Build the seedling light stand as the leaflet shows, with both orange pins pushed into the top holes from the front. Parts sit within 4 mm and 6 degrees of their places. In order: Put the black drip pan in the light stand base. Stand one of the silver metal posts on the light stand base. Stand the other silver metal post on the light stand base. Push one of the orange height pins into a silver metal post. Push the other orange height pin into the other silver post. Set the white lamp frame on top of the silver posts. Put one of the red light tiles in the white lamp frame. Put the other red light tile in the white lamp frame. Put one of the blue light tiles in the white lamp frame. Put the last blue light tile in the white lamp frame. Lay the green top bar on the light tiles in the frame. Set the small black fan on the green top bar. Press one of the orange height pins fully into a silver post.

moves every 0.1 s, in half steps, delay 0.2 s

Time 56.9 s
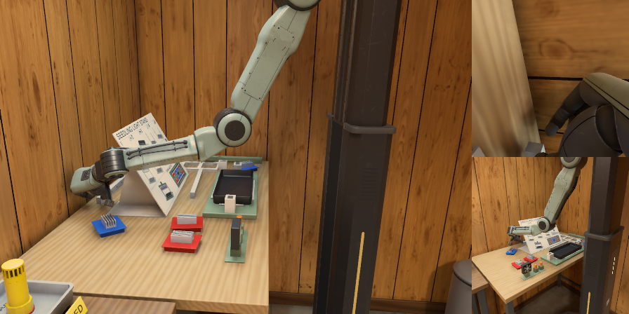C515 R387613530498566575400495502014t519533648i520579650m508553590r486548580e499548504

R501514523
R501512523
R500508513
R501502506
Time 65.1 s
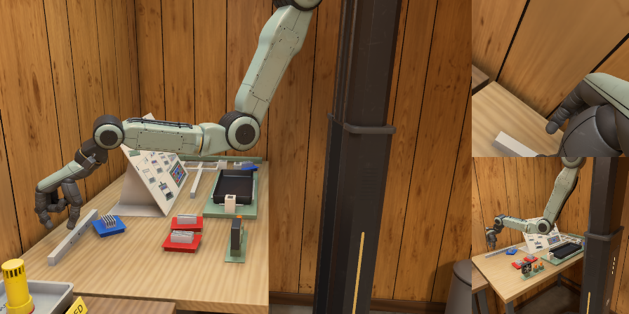C515 R393600460499599486400499499018t519530649i520583650m508552590r486548580e505550501

R499528532490498497500
R500528510
R500518500
R500506500
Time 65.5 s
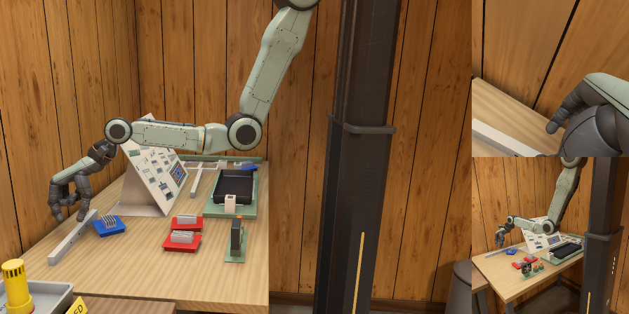C515 R392604470501597474400501498018t519530649i520583650m508552590r486548580e506551505

hold
hold
Rt500498501i499504500m500501501
Rt500482502i499523498m499503509r500500507
Rt499456498i499543493m497531538r498513533
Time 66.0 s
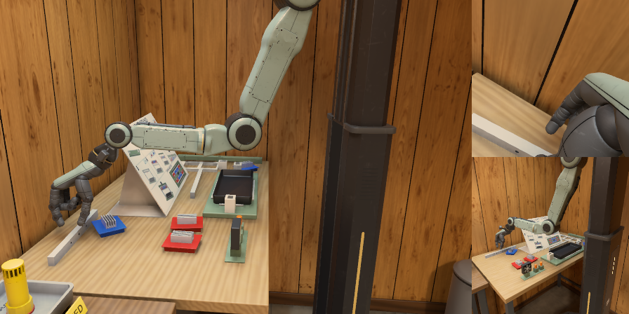C515 R392606470501597474400501498019t519530649i520583650m508552590r486548580e506551505

Rt499439484i502560480m495577543r496557554
Rt500448480i506545481m497594525r495598537
Rt501467479i505524486m499568502r499587512
Ri506511492m502530493r501555488
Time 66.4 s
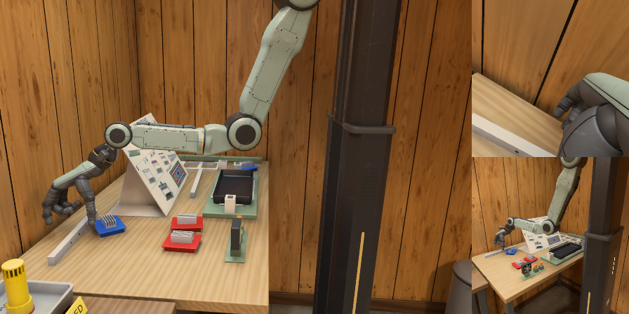C515 R392606470501597474400501498115t519479643i520636639m504601636r483578628e506551505

Ri503507495m502511496
R497496500499500502500t500498497m501511495r501509494
R494496501m501512494r500506496
Rt500504502i500497503m500503501r500499503
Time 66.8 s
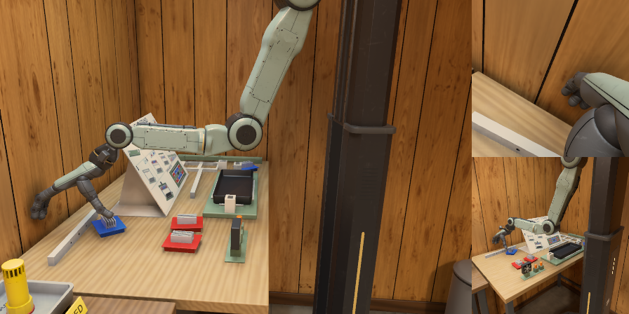C515 R393606470502597474400501498115t520457627i527654627m505646632r484651626e507551505

Rt500507507i500493507m500498506r500495507
Rt500510510i500490510m500493508r500490509
Rt500511509i500489510m500491508r500489509
Rt500512508i500489509m500490508r500489508
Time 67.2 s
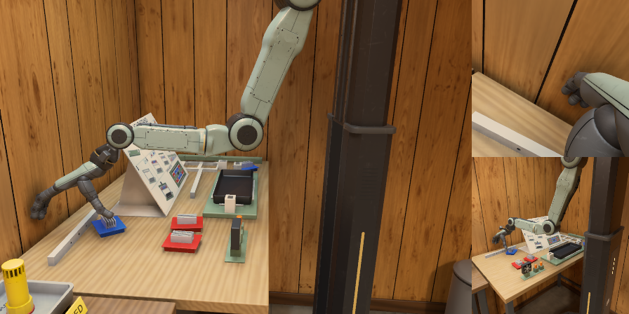C515 R393606470501596474400500498115t519461630i527650631m505645636r484650629e507551505

Ri500489508m500489507r500489508
Rt500506504i500489508m500489507r500489507
Rt500503502i500488507m500489505r500489507
Rt500503501i500488506m500489503r500489504
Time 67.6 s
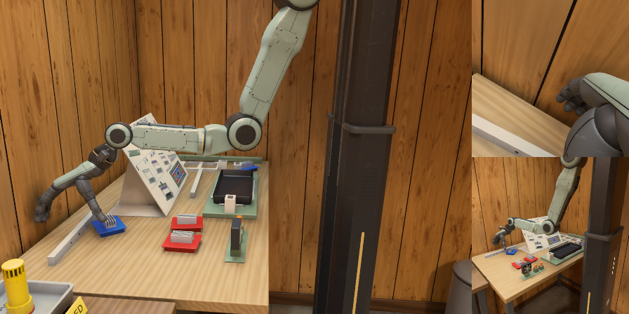C515 R392606470501597474400500498115t520474640i527637642m505633646r484636640e507551505

Rt500504502i500488504m500489501r500488502
Rt500507504i500489502m500489500r500489501
Rt500509505i500490500m500490500r500490500
Rt500510505i501491500m500489500r500490500
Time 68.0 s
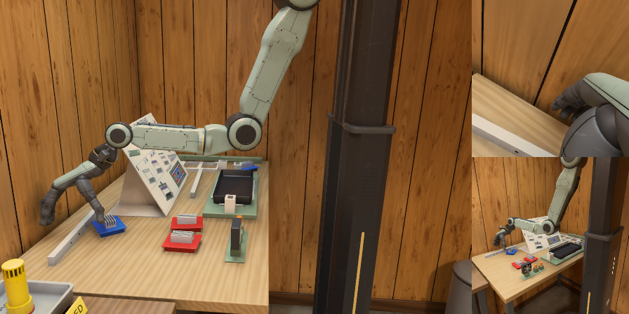C515 R392606470501597474400500498115t519479643i527622650m505619650r484621645e507551505

Rt500511503i501491500m500489500r500489500
Rt500511502i500490500m500489500r500489500
Rt500509501i500489500m500489500r500489500
Rt500508500i500489500m500489500r500489500
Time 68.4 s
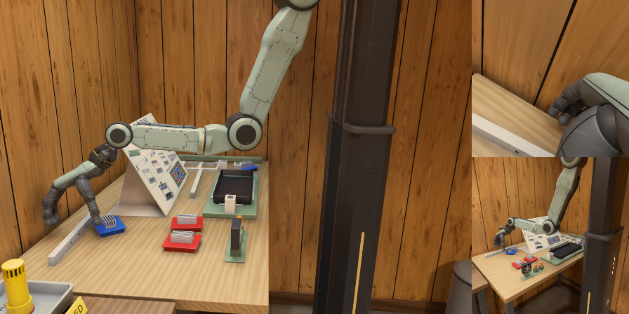C515 R392606470501597474400500498097t519492648i528609650m505605650r484608645e507551505

Rt500509500i500489500m500489500r500489500
Rt500510500i500489500m500489500r500489500
Rt500511500i500489500m500489500r500489500
Rt500511500i500489500m500495500r500494500
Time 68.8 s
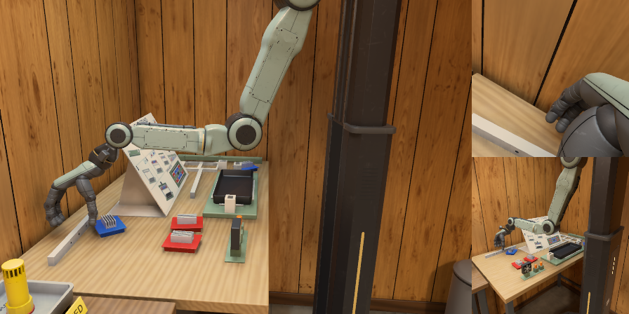C515 R392606470501597474400500498071t519503649i527595650m505592650r484594645e507551505

Rt500511500i500495500m500496500r500495500
Rt500511500i500496500r500497500
Rt500511500i500498500
Rt500511500
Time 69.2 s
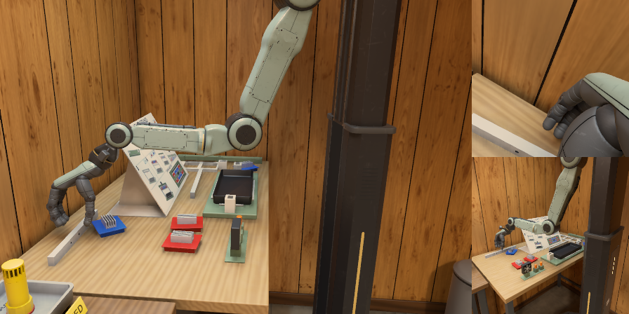C515 R392606470501597474400500498049t519516649i527584650m505584650r484585645e507551505

Rt500502500i500498500m500499500
Rt500506498i500496499m500498499
Rt500503500i500500499m500500501
Rt500505499i500499500m500499500
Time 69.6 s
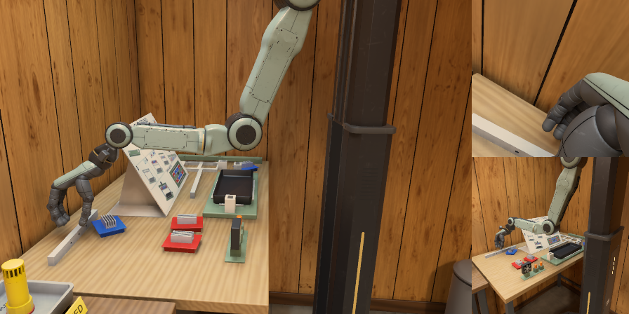C515 R392606470501597474400500498037t520526649i527582650m505582650r484583645e507551505

Rt500508499i500497500m500499500
Rt500501500i500501501m500501500
Rm500501500
hold
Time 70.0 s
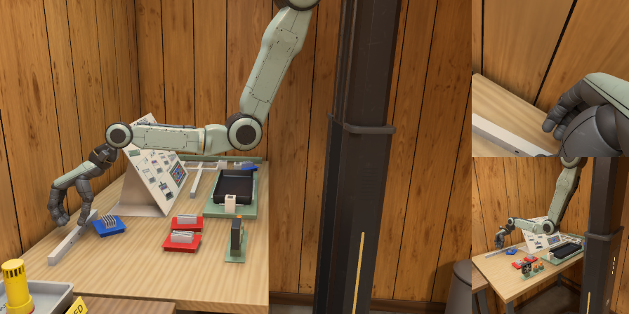C515 R392606470501597474400500498028t520533648i527579649m505581650r484583645e507551505

hold
hold
Rt500499500
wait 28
R501510498500502500500
R503528500500504500500
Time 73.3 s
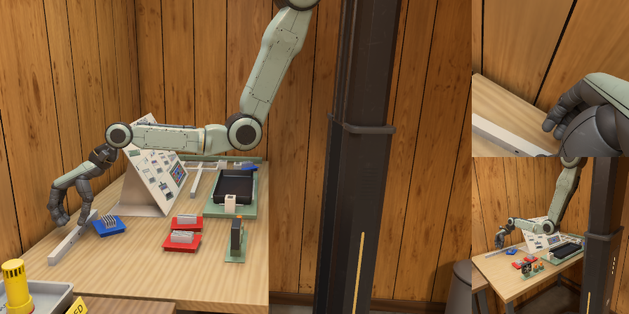C515 R392606470501597474400500498033t519530648i527582650m505582650r484583645e507551505

R504540501500504500500
R503540500
R501530498
hold
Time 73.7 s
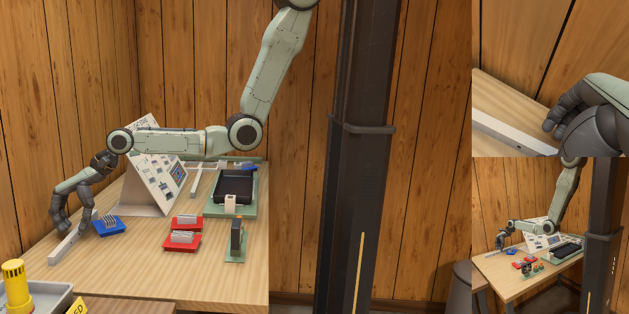C515 R393612470500597474400500500033t519530648i527582650m505582650r484583645e507551505

hold
Rt500501500i500497500m500499500r500499500
Rt500504500i500494500m500495500r500496500
Rr500496500
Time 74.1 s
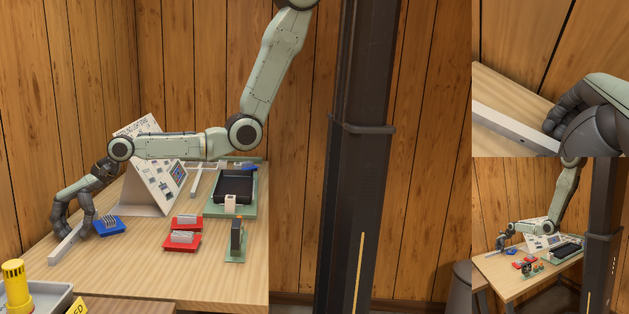C515 R393615470500597474400500500033t519530648i527582650m505582650r484583645e507551505

Rt500504500i500494500m500495500r500496500
Rt500503500i500494500m500495500r500496500
Rt500503500i500494500m500495500r500496500
Rt500503500i500494499m500495500r500496500
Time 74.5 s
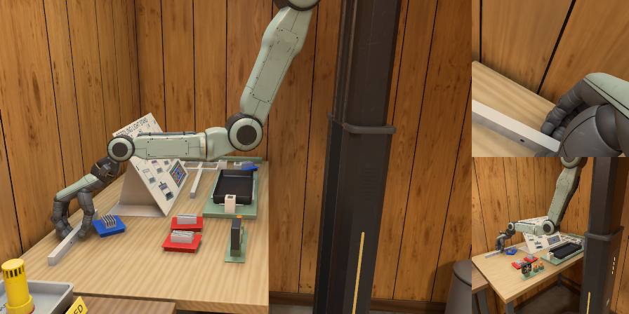C515 R393615470500597474400500500022t520534648i527575650m505577650r484579645e507551505

Rt500504500i500499499m500495500r500496500
Rt500504500m500495500r500496500
Rt500499500i500501500m500495500r500496500
Rt500503499i500498500m500499499r500494500
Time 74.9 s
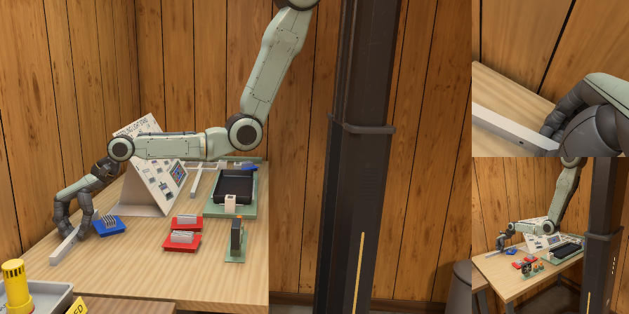C515 R393615470500597474400500500014t520537649i527570650m505571650r484574645e507551505

Rt501509498i500495499m500499499r500493500
Rt501516495i500492497m500498498
Rt501516495m500497498r500498499
Ri499492497m500496498r500497499
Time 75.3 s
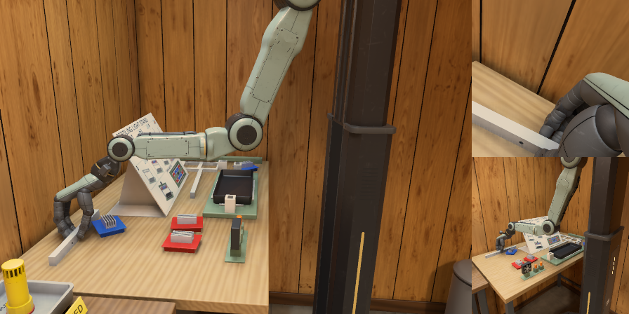C515 R393615470500597474400500500013t520538649i527569650m505570650r484568646e507551505

Rt500514496
Ri499490497
hold
hold
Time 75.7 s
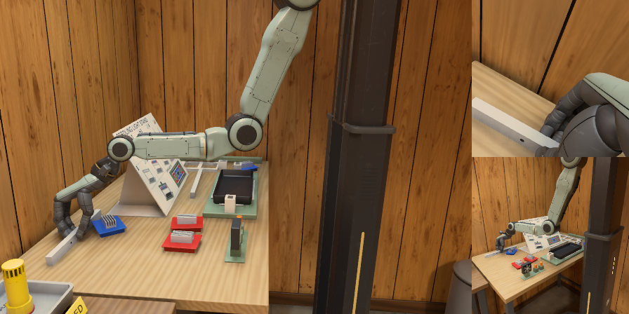C515 R393615470500597474400500500011t520539648i527570649m505569649r484567646e507551505

R500498500
R500480500
R501458498502500501500
R506432495507498500500
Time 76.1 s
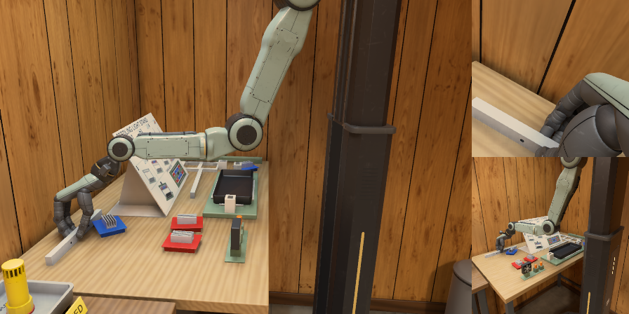C515 R393613470500597474400500500011t520539648i527569650m505569649r484567646e507551505

R514414491514496501500i500491497r501497499
R523406482524494501500
R532406477531492498500
R537406477534490501500
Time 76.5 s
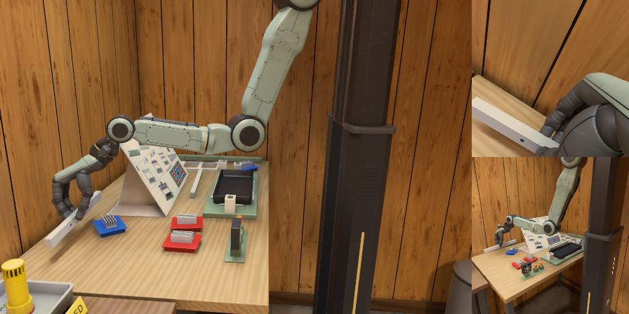C515 R396596468500599484400499498011t520539648i527570650m505569649r484567646e509552503

R540406483535488503500
R543406492534486505500
R546404502534486508500
R549408514533488509500
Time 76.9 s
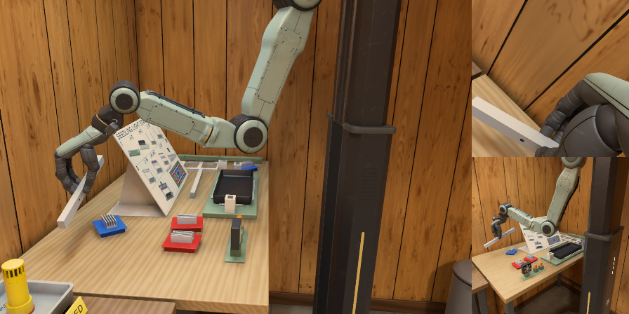C515 R405576466497599510401498489011t520539648i527570650m505569649r484567646e510551498

R555414523531488508500
R564426535531492505500
R572438543533494502500
R577448547533496499500t499514496
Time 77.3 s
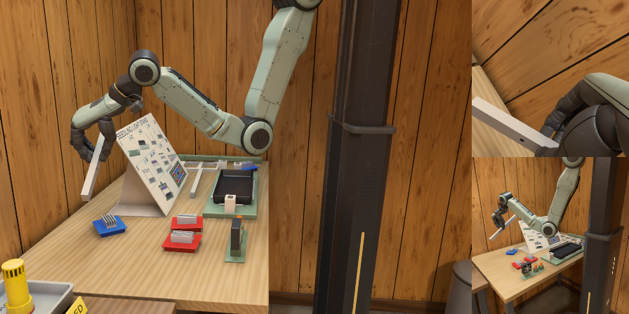C515 R417557472488594532402494480011t520539648i527570650m505569649r484567646e514552497

R580456549534500498500
R582464553535502496500
R582468553534502495500
R583472556534504495500
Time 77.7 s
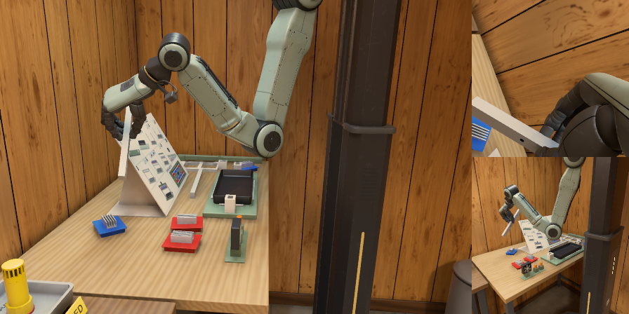C515 R432547482487585551402498478011t520539648i527570650m505569649r484567646e520554497

R581478562535506493500
R572490568533512492500
R554504575530518493500
R514528572522526494500
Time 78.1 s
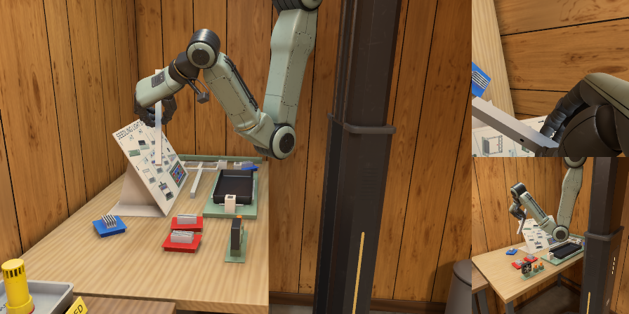C515 R452541498493569572402508483011t520539648i527570650m505569649r484567646e532556503

R471550563509534494500
R439564549500536497500
R423568537494534501500t498514496m500498500r500497498
R424562539494532501500
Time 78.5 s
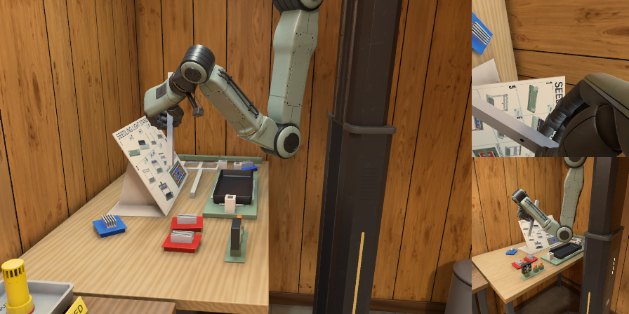C515 R449550512513563577401512507011t520539648i527570650m505569649r484567646e531557505

R435552544499532502500
R462528541504524501500
R488504533510512500500
R500496517507504500500
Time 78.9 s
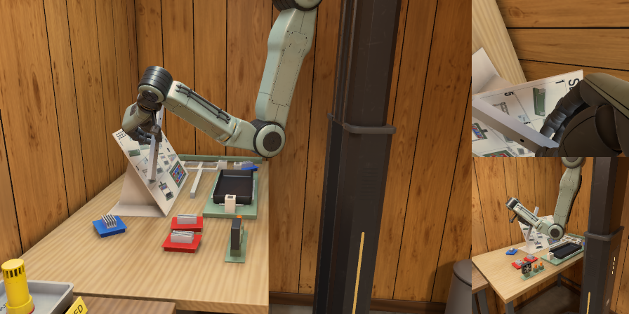C515 R437561520531563571405512530011t520539648i527570650m505569650r484566645e520555502

R501498506
hold
hold
hold
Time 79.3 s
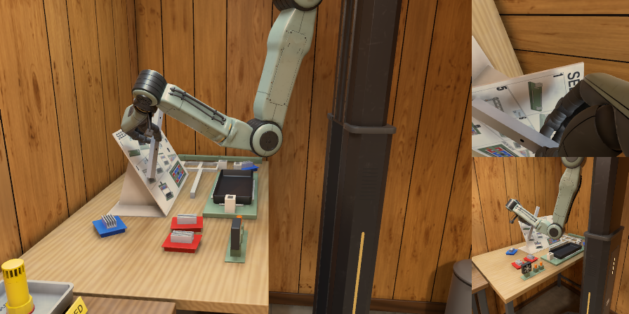C515 R437561523532561573406511532011t520539648i527570650m505569650r484566645e520555503

Rt498514496r500498499
B497500503
B489500512
R503498500 B478500524
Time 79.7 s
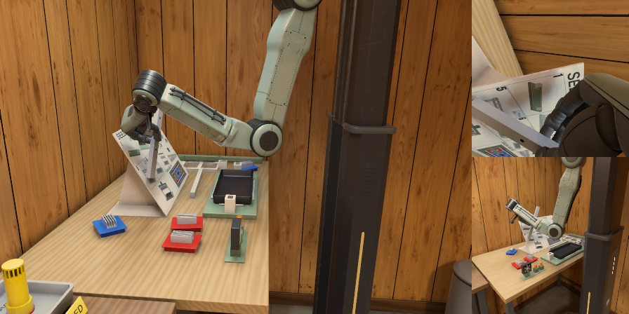C515 R437561522532561573406511531011t520539648i527570650m505569650r484567645e521555503

R507496498 B467499536
R510494497502500501500 B458498546
R507496498 B451498553
B447497556
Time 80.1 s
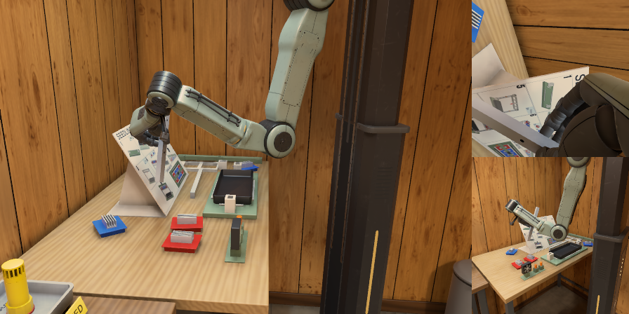C515 R450561510524561576403511522011t520539648i527570650m505569650r484567645e535555499

B446497559
B447497557
B450497552
B456498546
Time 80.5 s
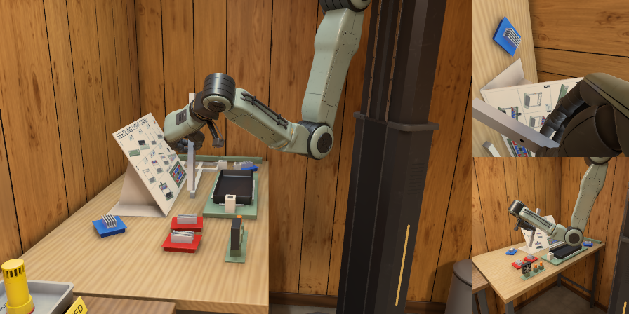C515 R476561493510560579401511504011t520539648i527570650m505569650r484567645e561555497

B464499537
B475499527
B486499516
R493502500 B493499504
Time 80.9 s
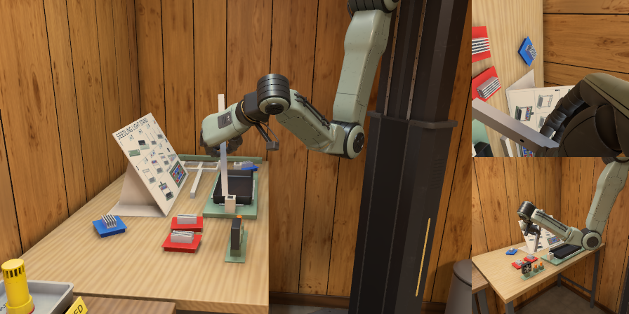C515 R496560485500561580401511492011t520539648i527570650m505569650r484567645e579555499

B488500499
B476500499
B462500500
B453500500
